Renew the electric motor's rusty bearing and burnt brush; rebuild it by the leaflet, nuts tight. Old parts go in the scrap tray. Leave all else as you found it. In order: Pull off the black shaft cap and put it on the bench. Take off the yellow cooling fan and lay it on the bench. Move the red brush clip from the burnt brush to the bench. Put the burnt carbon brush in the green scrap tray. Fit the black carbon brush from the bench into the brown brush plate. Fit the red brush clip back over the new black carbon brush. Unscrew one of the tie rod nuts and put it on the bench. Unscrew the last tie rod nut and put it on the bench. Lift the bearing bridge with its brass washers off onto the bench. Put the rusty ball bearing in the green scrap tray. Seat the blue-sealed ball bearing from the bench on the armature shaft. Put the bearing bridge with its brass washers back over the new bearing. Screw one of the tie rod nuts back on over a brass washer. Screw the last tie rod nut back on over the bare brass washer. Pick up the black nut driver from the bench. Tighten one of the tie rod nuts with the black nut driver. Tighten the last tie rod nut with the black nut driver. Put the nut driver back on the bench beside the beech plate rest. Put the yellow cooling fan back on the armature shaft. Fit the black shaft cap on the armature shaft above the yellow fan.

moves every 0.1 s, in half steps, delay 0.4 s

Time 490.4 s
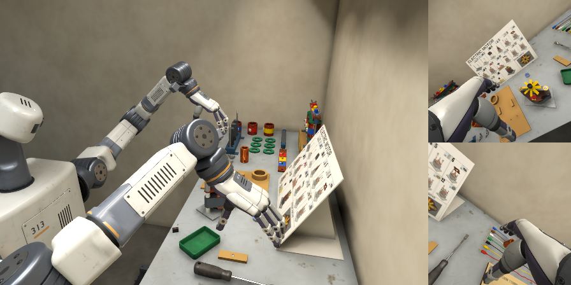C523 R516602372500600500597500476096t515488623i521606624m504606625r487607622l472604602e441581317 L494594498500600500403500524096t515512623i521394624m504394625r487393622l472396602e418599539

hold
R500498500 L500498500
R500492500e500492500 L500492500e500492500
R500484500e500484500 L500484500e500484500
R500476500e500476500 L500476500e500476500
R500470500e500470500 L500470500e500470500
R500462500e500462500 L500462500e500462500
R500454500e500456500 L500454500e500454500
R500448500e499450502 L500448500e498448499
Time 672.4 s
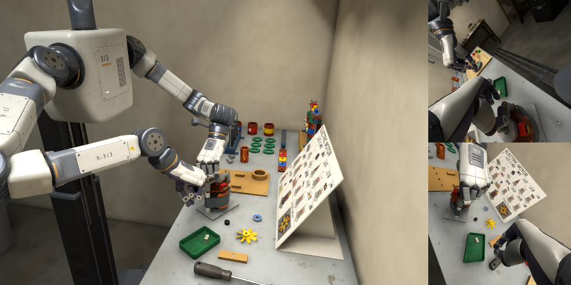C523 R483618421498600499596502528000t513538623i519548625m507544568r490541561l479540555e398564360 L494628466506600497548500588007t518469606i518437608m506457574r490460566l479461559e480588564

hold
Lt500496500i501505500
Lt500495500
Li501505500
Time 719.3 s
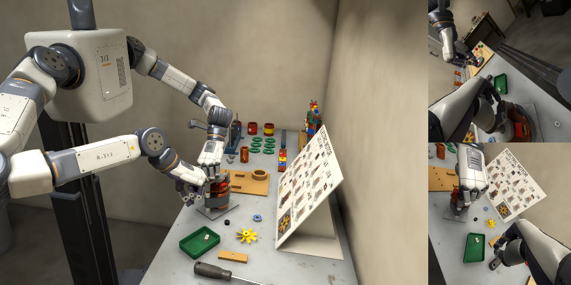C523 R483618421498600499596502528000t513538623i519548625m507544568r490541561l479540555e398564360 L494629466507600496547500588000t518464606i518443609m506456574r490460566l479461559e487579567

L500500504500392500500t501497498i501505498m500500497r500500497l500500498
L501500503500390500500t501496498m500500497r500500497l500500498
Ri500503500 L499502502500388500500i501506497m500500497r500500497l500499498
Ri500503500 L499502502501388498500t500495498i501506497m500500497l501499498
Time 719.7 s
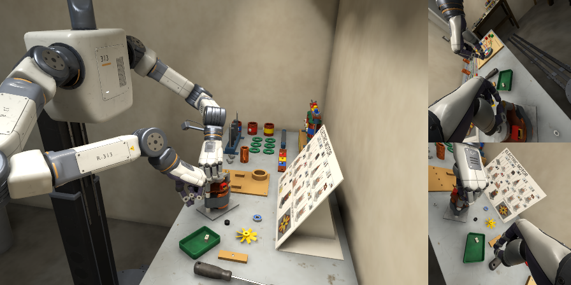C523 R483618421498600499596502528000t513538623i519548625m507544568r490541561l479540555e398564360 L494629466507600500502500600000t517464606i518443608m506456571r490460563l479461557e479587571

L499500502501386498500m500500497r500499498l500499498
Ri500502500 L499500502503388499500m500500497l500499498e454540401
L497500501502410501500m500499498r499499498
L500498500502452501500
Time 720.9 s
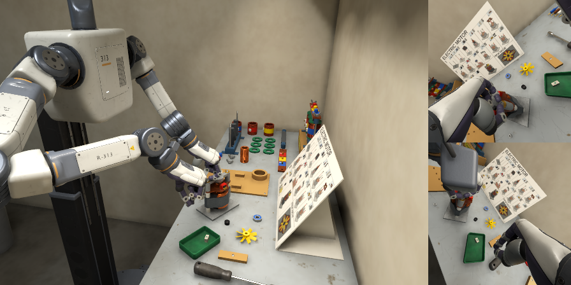C523 R483618421498600499596502528000t513538623i519548625m507544568r490541561l479540555e398564360 L494628467501600507401500512000t518462605i519446607m506455563r490457556l478458551e460606546

Lt500497502
Lt500500499i500501500m500500502r500500502l500500502
L500502500t500501499i500500499m500500501
L500506500t500505499i499496499
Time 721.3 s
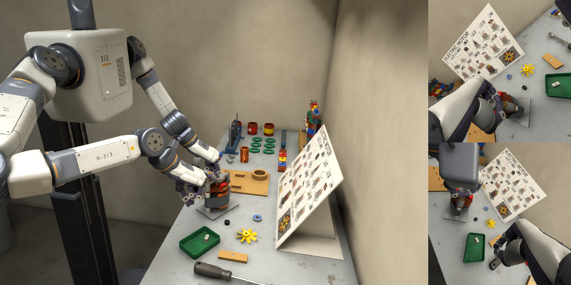C523 R483618421498600499596502528000t513538623i519548625m507544568r490541561l479540555e398564360 L494627467501600507401500512000t518460606i519448607m506457569r490459561l479461556e461606546

L500506500t500506501i499492500
L500504500500502500500t500506500i499492500
L501502498500532500500t500504500
L501504498500574500500
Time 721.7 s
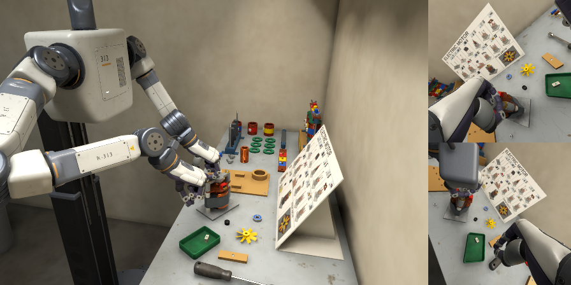C523 R483618421498600499596502528000t513538623i519548625m507544568r490541561l479540555e398564360 L494627467501600507401500512000t517461606i519447608m506457574r490460566l479461560e460606546

L503504499500602500500e547462595
L502502501499610502500
L500500500499612502500
L499500497497612501500
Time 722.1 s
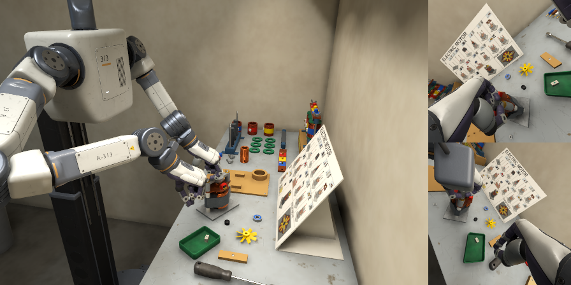C523 R483618421498600499596502528000t513538623i519548625m507544568r490541561l479540555e398564360 L494628467502600507403500526004t517467606i518439608m506457574r490460566l479461560e463604552

L500500496497612501500
L501498498497608501500t500499500i500501500
L501498498497606501500t500495500i500505500
L501498498499606502500
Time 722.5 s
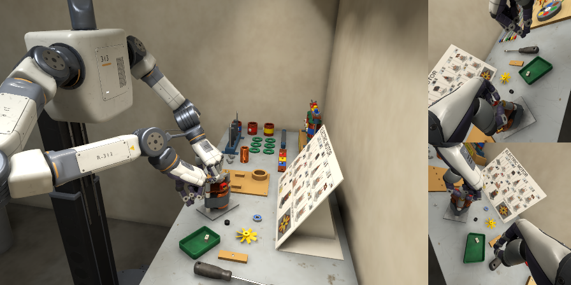C523 R483618421498600499596502528000t513538623i519548625m507544568r490541561l479540555e398564360 L494629467506600505448499586005t517467606i518439608m506457574r490460566l479461560e474593568

Ri500503500 L501498498497584501500i500505500
Ri500503500 L499498497497546501500t500502500i500501500
Ri500503500 L498500499499492502500t500500499i500503498m500500499r500500499l500500499
Ri500502500 L499502502502440501500t501499498i501503498m500500497r500500497l501500497e470530523
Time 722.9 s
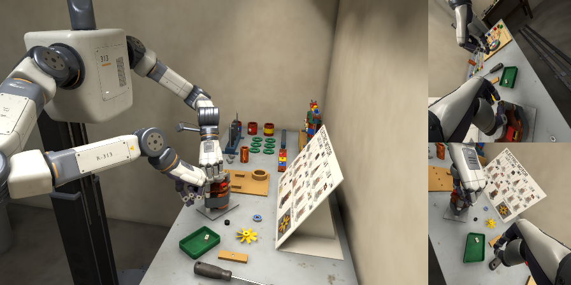C523 R483618421498600499596502528000t513538623i519548625m507544568r490541561l479540555e398564360 L494629466507600499521499598001t517465606i518441608m506457574r490460566l479461560e485580569

L500502504500408500500t501497498i501504498e448552530
L500500504500396500500m500500497r500500497l501499497
L500500504500392500500t501495498i501505498m500500497r500500497l501500497
L503500503500390500500m500500497
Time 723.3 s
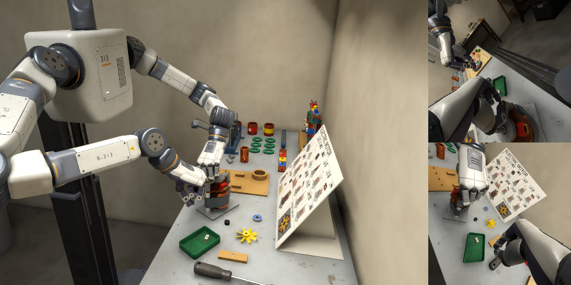C523 R483618421498600499596502528000t513538623i519548625m507544568r490541561l479540555e398564360 L494629466507600498539500592000t517465606i518443607m506457574r490460565l478461559e485581568

L503500503501388498500t501495498i501506497m500500497r500500497l500500498
L503502503501388498500m500500497l500500498
L501502503501386498500t500495498m500500497r500499497
L499500504500386500500m500500497l500499498e449546404
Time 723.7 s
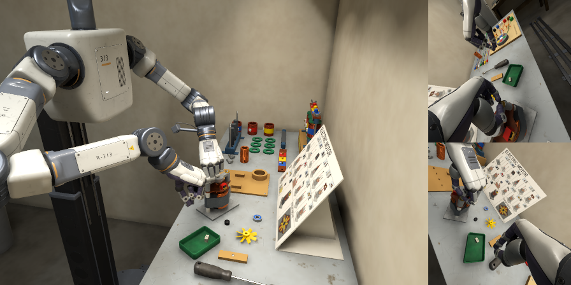C523 R483618421498600499596502528000t513538623i519548625m507544568r490541561l479540555e398564360 L494629466506600503468499595000t518464605i519443607m506457570r490460561l479461555e474593569

L499500502501404498500
L499500502503444499500m500499498r499499498e486510448
L500498500
L500496500t500496498l500499499
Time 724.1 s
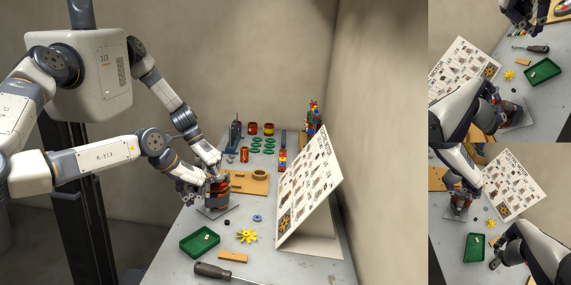C523 R483618421498600499596502528000t513538623i519548625m507544568r490541561l479540555e398564360 L494629467503600506411500545000t518464606i519444607m506457566r490459558l479461553e462605553

L500494500t500498499i500503498m500499499r500498499
L500492500t500497498m500499500r500499500l500499500
L500492500t500497499
Lt500498499i500502500m500500501r500500501
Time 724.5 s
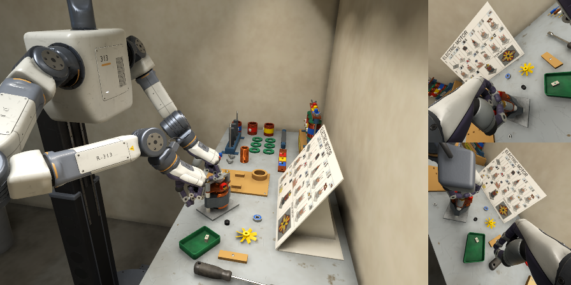C523 R483618421498600499596502528000t513538623i519548625m507544568r490541561l479540555e398564360 L494629467501600507401500512000t518464606i519444608m506456563r490458557l479460552e460606546

Lt500500502i500500502m500502506r500502505l501502505
Ri500503500 L500500500t500498502i500502502m500502511r500502509l501502508
Ri500503500 Lt500497501i500502501r500502508
Ri500503500 Lt500496500
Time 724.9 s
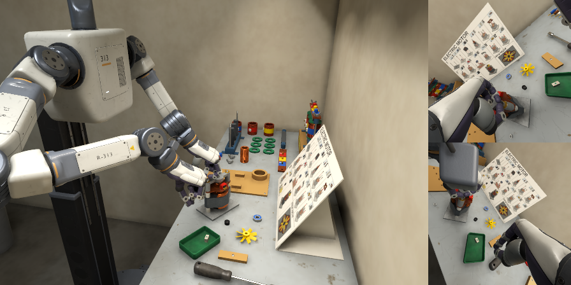C523 R483618421498600499596502528000t513538623i519548625m507544568r490541561l479540555e398564360 L494627467501600507401500512000t518462605i519446606m506455563r490457557l478459551e461606546

Ri500502500 L500494500t500499499l500500501
L500484500t500498499i500503499m500499498r500500499l500500499
L506470502500504500500m500500497r500500497l500500497
L514460503500510500500m500500497
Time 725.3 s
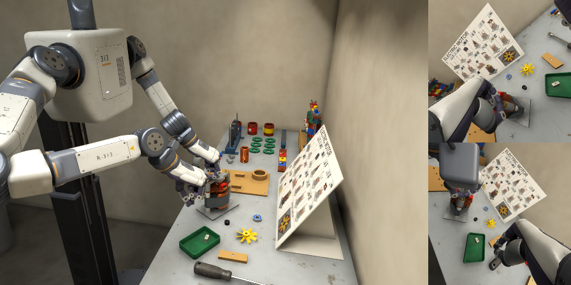C523 R483618421498600499596502528000t513538623i519548625m507544568r490541561l479540555e398564360 L494627467501600507401500512000t518460606i519448608m507457573r490460565l479461559e461606546

L528456506500518500500m500500497r500500497l501500497
L540464509500526500500r500499498l500499498
L550474510500532500500m500500498
L551482511500534500500r500499499
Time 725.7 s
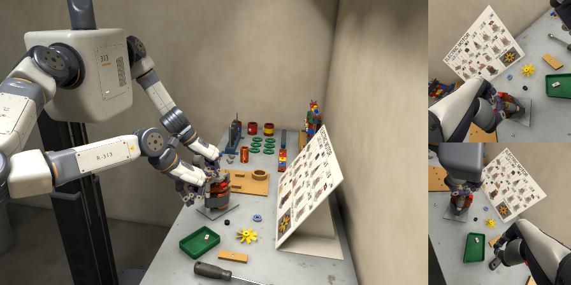C523 R483618421498600499596502528000t513538623i519548625m507544568r490541561l479540555e398564360 L495623468501600507401500514000t517460606i519448608m507457572r490460564l478461557e463604545

L550488510500536500500
L546492509500536500500
L546496509500538500500l501500500e528472545
L543498510500538500500
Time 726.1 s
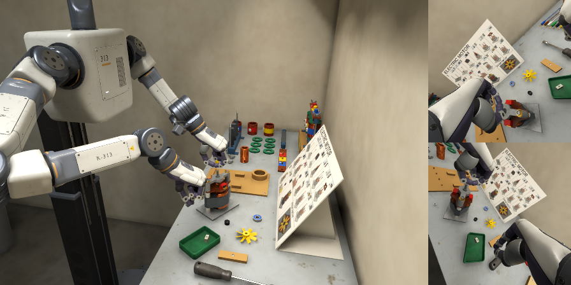C523 R483618421498600499596502528000t513538623i519548625m507544568r490541561l479540555e398564360 L503616469502600507405500533000t517460606i519448608m507456569r490459561l478460555e469600551

L543500510498536499500
L540502509498536499500
L540506509500536500500
L540510509500538500500
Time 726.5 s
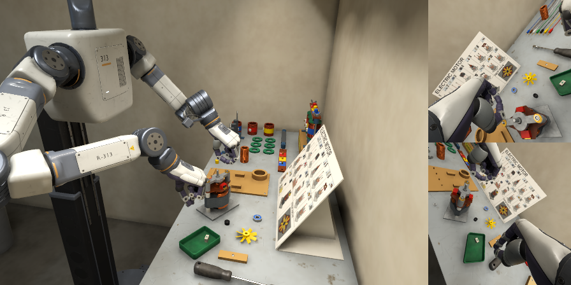C523 R483618421498600499596502528000t513538623i519548625m507544568r490541561l479540555e398564360 L512615471504600507417499556000t517460606i519448608m507457569r490459561l479460555e475594559

Ri500503500 L540516509499538502500
Ri500503500 L539524510499538502500
Ri500503500 L538532508498536499500
Ri500502500 L536542507498536499500
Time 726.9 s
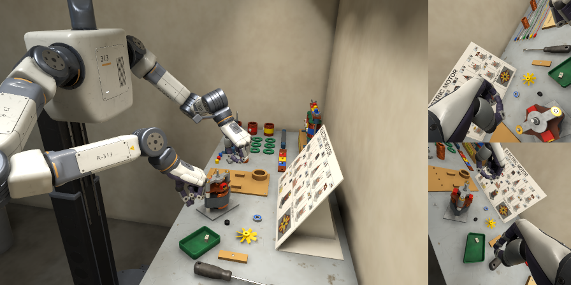C523 R483618421498600499596502528000t513538623i519548625m507544568r490541561l479540555e398564360 L521615473506600506434499575000t517460606i519448608m507457569r490459561l479460555e479590565

L533552508500536500500
L531562508500538500500
L528574506498538499500
L522586504498536499500
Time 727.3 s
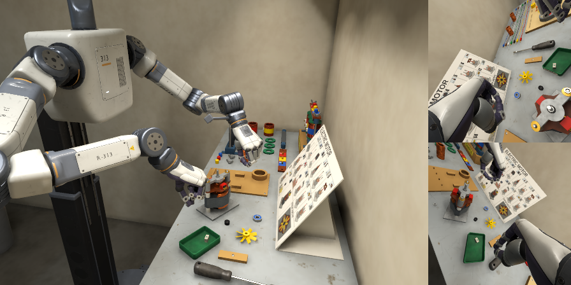C523 R483618421498600499596502528000t513538623i519548625m507544568r490541561l479540555e398564360 L529621474506600504456500590000t517460606i519448608m507457569r490459561l479460555e481586568

L518592505501534498500t500499499
L512588502501530498500i500501499
L508580501501524498500
L504570501500518500500i501501499
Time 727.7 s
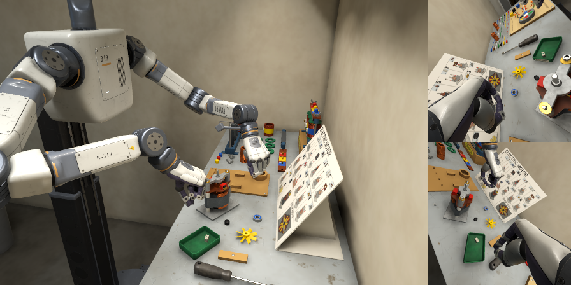C523 R483618421498600499596502528000t513538623i519548625m507544568r490541561l479540555e398564360 L535634476507600501481500598000t517460606i519448608m507457569r490459561l479460555e482586565

L502560501500514500500
L502550501500510500500
L500538500
L500526500i500502499
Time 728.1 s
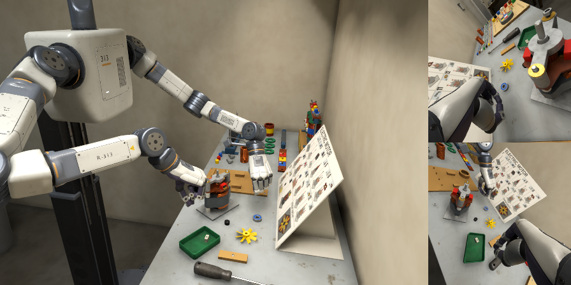C523 R483618421498600499596502528000t513538623i519548625m507544568r490541561l479540555e398564360 L537652476507600500500500600000t517460606i519448608m507457569r490459561l479460555e481589557

L500516500
L500508500
L500504500t500498499
Ri500503500
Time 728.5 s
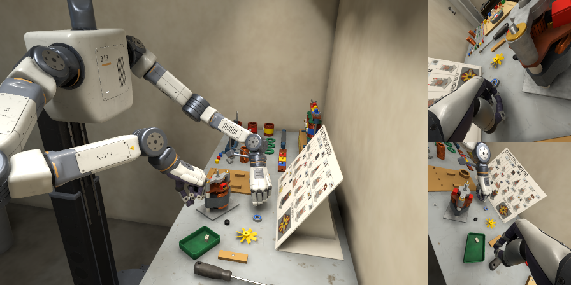C523 R483618421498600499596502528000t513538623i519548625m507544568r490541561l479540555e398564360 L537661476507600500506500600000t517460606i520448608m507457569r490459561l479460555e480590552

Ri500503500
Ri500503500
Ri500502500
L500498500
L500486500t501501499i500498499m500500501r500500501l500501501
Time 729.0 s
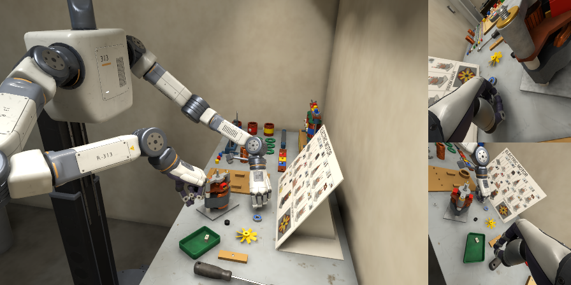C523 R483618421498600499596502528000t513538623i519548625m507544568r490541561l479540555e398564360 L537663476507600500506500600000t517460606i520448608m507457569r490459561l479460555e480590551

L500470500500502500500t500506501i499492500m500500504r500500502l500501503
L500448500t500509501i498489500m499500505r500499503l500502503
L498430499500504500500r500500502
L496412500500506500500t500504500m500500502r500500502l500500502e518472537
L490396498500510500500
L482388495500512500500r500500502
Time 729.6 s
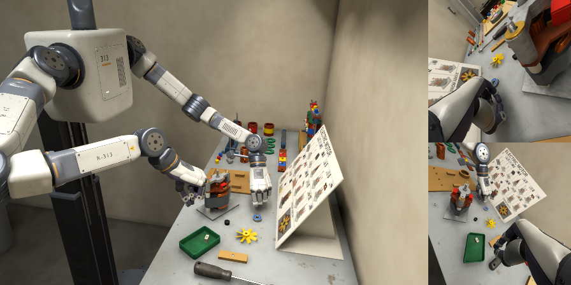C523 R483618421498600499596502528000t513538623i519548625m507544568r490541561l479540555e398564360 L537657476507600500507500600001t517465607i519442608m506457572r490459563l479461557e481589554

L472388494499514502500r500501501
L459394491499516502500r500501501
L444404485499518502500
L424428482500522500500
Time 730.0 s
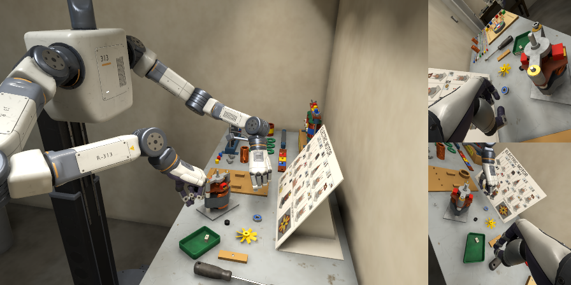C523 R483618421498600499596502528000t513538623i519548625m507544568r490541561l479540555e398564360 L535637476508600499513500599007t517469607i518437608m506457574r490459565l478461559e485584561

L406450477500526500500
L396478475501526503500
L394498475501526503500
Ri500503500 L402516476499522502500e490516498
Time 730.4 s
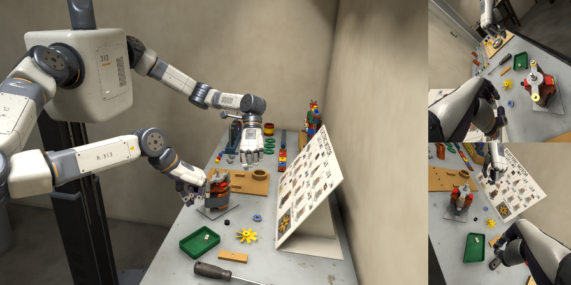C523 R483618421498600499596502528000t513538623i519548625m507544568r490541561l479540555e398564360 L524618473508600498526500597007t517469607i518437608m507457574r490460566l478461559e487579565

Ri500503500 L418524480499516502500
Ri500503500 L441534486500510500500
Ri500502500 L462540492500506500500
L482538495499504502500
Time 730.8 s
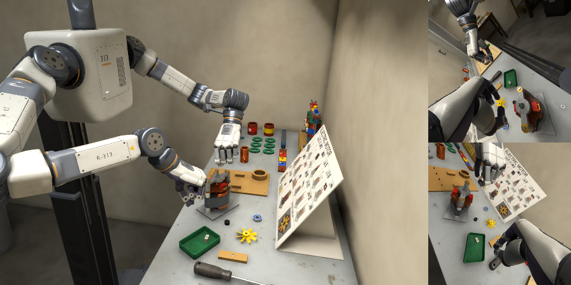C523 R483618421498600499596502528000t513538623i519548625m507544568r490541561l479540555e398564360 L503616468507600497542500591007t517469607i518437608m507457574r490460566l478461559e485582565

L494528498
L500516500
hold
hold
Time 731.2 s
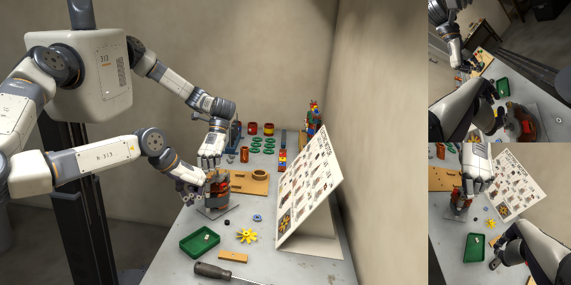C523 R483618421498600499596502528000t513538623i519548625m507544568r490541561l479540555e398564360 L494623466506600497547500588007t517469607i518437608m507457574r490460566l478461559e483585565

hold
L501506498
L501514498
L498518499
L500516500
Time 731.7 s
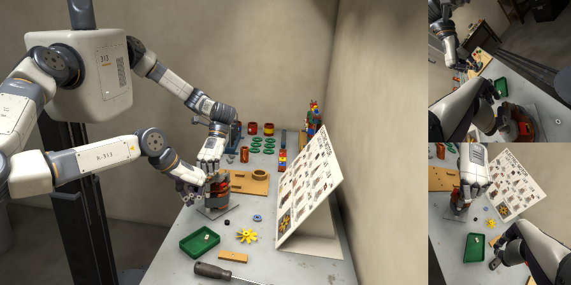C523 R483618421498600499596502528000t513538623i519548625m507544568r490541561l479540555e398564360 L494625466506600497547500588007t517469607i518437608m507457574r490460566l478461559e482586565

L500510500
hold
hold
Lt500495500i501505500
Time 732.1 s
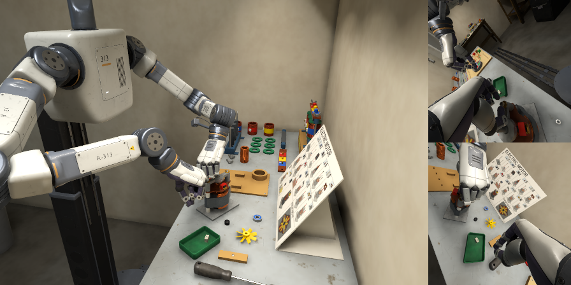C523 R483618421498600499596502528000t513538623i519548625m507544568r490541561l479540555e398564360 L494628466506600497547500588007t517469607i518437608m507457574r490460566l478461559e481587564

hold
Li500505500
Ri500503500 Li500505500
Ri500503500 Lt500502500i500505500
Ri500503500 Lt500503500i500501500
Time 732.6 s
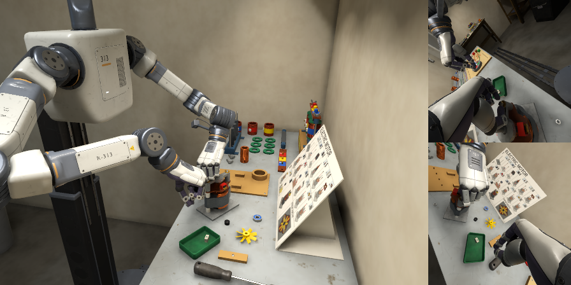C523 R483618421498600499596502528000t513538623i519548625m507544568r490541561l479540555e398564360 L494629466506600497547500588002t517466607i518440608m507457574r490460566l478461559e481587564

Ri500502500 Lt500500499i500502498r500500499
Lt501497498i501504497m500500497r500500497l501500498
Lt501496497
Lt500495498i501506497m500500497r500500497l501500497
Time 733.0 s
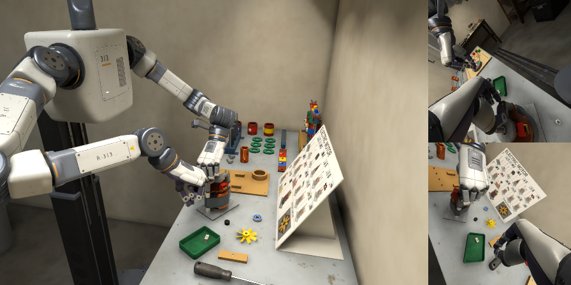C523 R483618421498600499596502528000t513538623i519548625m507544568r490541561l479540555e398564360 L494628466506600496547500588001t517466607i518444609m507457574r490460566l478461559e481587564

Li501507497m500500497r500500497
Lm500500497r500500497l501500497
Lm500500497r500500497
Lm500500497r500500497l500500498
L501502503500476500500m500500497l500500498
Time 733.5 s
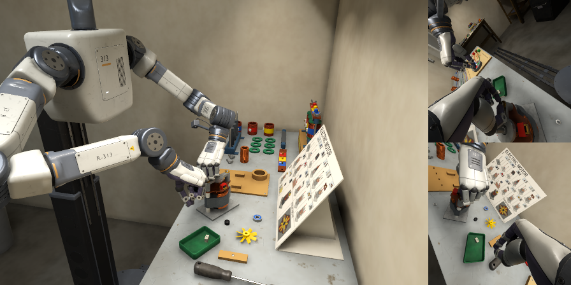C523 R483618421498600499596502528000t513538623i519548625m507544568r490541561l479540555e398564360 L494629466506600497547500588000t518465606i519444608m507457571r490460563l479461557e481587564

L501502503501436498500
L502502505500404500500m500500497r499499498l500499498
L500502504500392500500e439550513
L500502504500388500500
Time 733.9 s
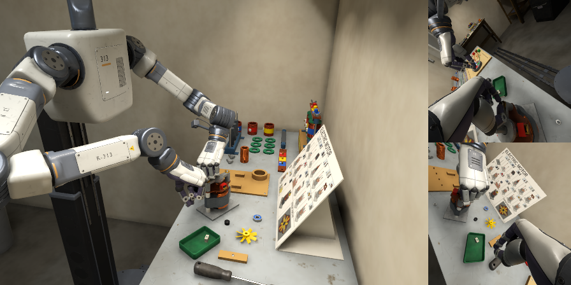C523 R483618421498600499596502528000t513538623i519548625m507544568r490541561l479540555e398564360 L494628466506600497546500589000t518465606i518444608m507457567r491460559l479461554e481588565

L500502504500386500500m500499499r500499499l500499499
L500502504500388500500t501495497m500498499r500498499
L499502504500388500500l500499499
L499502504501388498500
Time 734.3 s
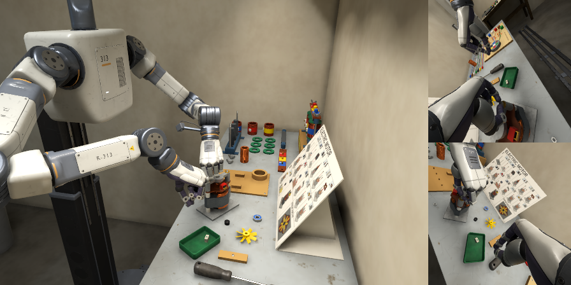C523 R483618421498600499596502528000t513538623i519548625m507544568r490541561l479540555e398564360 L494628466507600502483500599000t517464606i518444608m507457564r490459557l479460552e470596568

L497500501501386498500
L497500501501408498500
Ri500503500 L498498499501452498500
Ri500503500 L498498499502484501500
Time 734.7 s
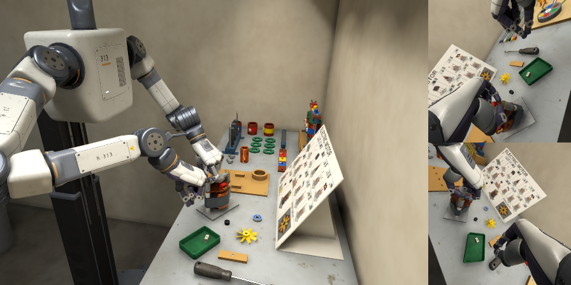C523 R483618421498600499596502528000t513538623i519548625m507544568r490541561l479540555e398564360 L494629467503600505419500559000t518465606i519444608m507455562r490458556l478459551e456608554

Ri500503500 L498496499
Ri500502500 L498494499
L499492497
hold
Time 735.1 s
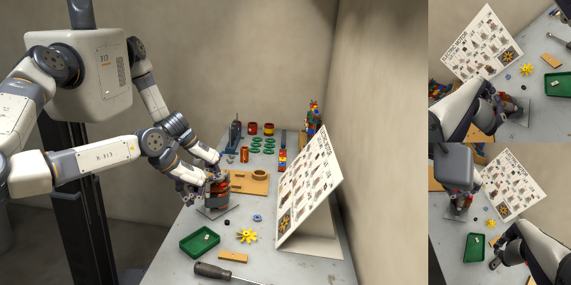C523 R483618421498600499596502528000t513538623i519548625m507544568r490541561l479540555e398564360 L494628467501600506401501512000t518465606i519445608m507455562r490458556l478459551e450611543

L500496500
hold
hold
hold
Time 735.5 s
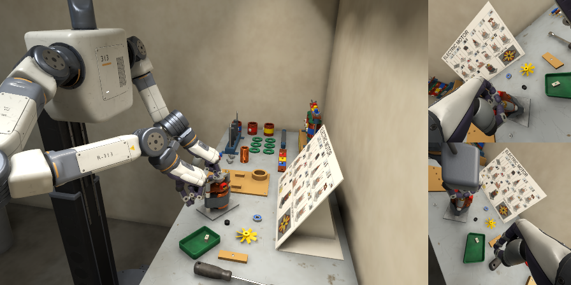C523 R483618421498600499596502528000t513538623i519548625m507544568r490541561l479540555e398564360 L494627467501600507401500511000t518465606i519445608m507455562r490458556l478459551e450610542

L500490500500502500500
L502476501
L510462502500508500500e526490499
L520458503500514500500
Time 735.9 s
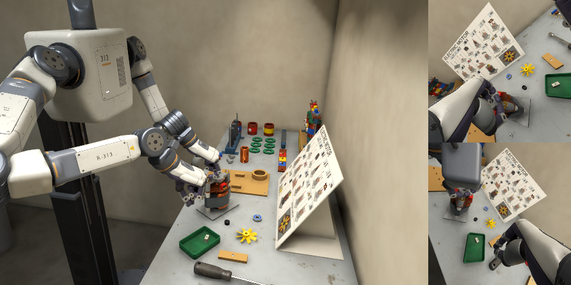C523 R483618421498600499596502528000t513538623i519548625m507544568r490541561l479540555e398564360 L494627467501600507401500511000t518465606i519445608m507455562r490458556l478459551e450610542

L536460507500522500500t500495498r500499500
L546468509500528500500t500497499i501504498m500500501
L551478511500534500500i500503498m500501502r500500501l501500501
L550486510500536500500m500501503r500501502l501501502e547474546
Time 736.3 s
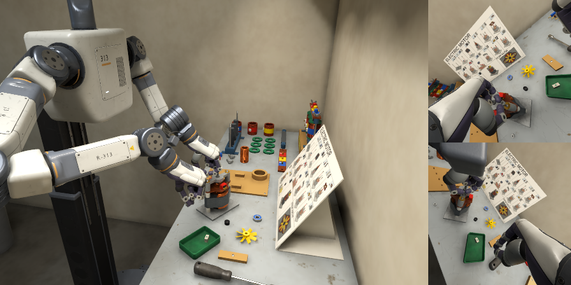C523 R483618421498600499596502528000t513538623i519548625m507544568r490541561l479540555e398564360 L495622467501600507401500515000t518465606i519445608m507455562r490458556l478459551e454609542

L548492510500536500500r500501502e546472547
L546494509498536499500m500500502r500501502l500500502
L543496510498538499500l500500501
L541498509500538500500
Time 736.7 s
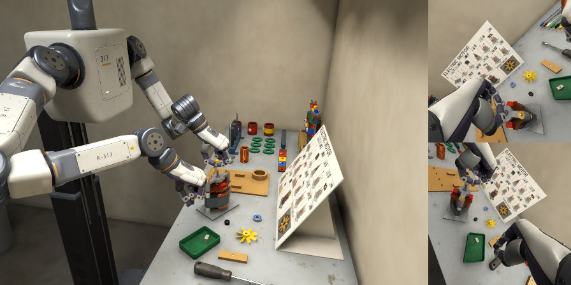C523 R483618421498600499596502528000t513538623i519548625m507544568r490541561l479540555e398564360 L504616469502600507406500535000t517465606i519445608m507455564r490457557l478459551e462605548

Ri500503500 L541500509500538500500i500503499
Ri500503500 L540504509500536500500
Ri500503500 L541508509500536500500
Ri500502500 L540514509500536500500t501496499i501504498
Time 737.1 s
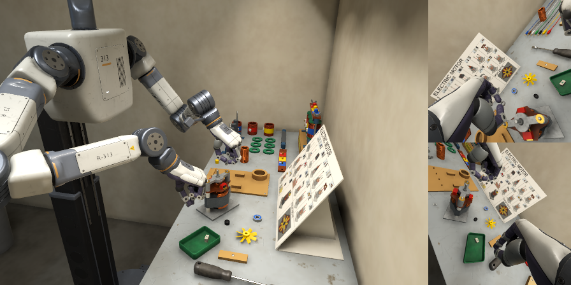C523 R483618421498600499596502528000t513538623i519548625m507544568r490541561l479540555e398564360 L513615471504600506419500559000t517465606i519445608m507456566r490458559l478459553e469600556

L538522508497538501500t501497499i501503498
L538528508497538501500i501504497r500499499
L538536508500538500500t500496498m500500499l500499499
L536546507500536500500t500495497i501505497m500500498r500499498
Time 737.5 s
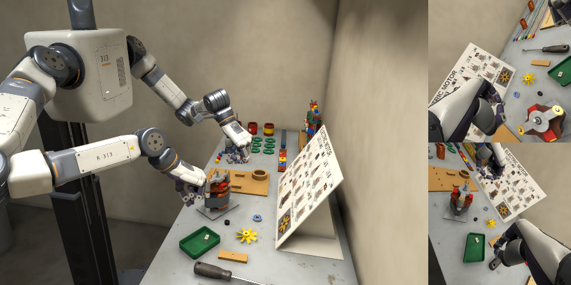C523 R483618421498600499596502528000t513538623i519548625m507544568r490541561l479540555e398564360 L522616473506600505437499577000t517464606i519445608m507456566r490458559l478459553e474595561

L533556508498536499500t500494497l500499498
L529568507498536499500i501506497m500499498r499499498
L526580505501538498500
L520588503501536498500
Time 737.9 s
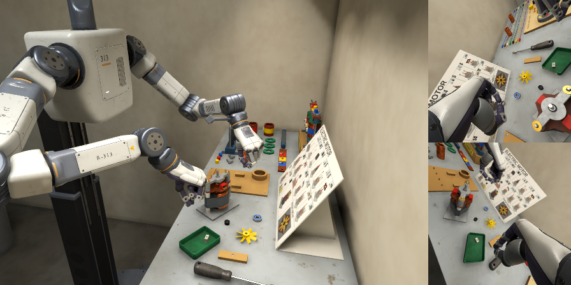C523 R483618421498600499596502528000t513538623i519548625m507544568r490541561l479540555e398564360 L529622474506600504459499591000t518464606i519445608m507456566r490458558l478459553e477592563

L514588503500532500500m500500499
L510584502500528500500
L506574500500522500500
L504566501499516497500
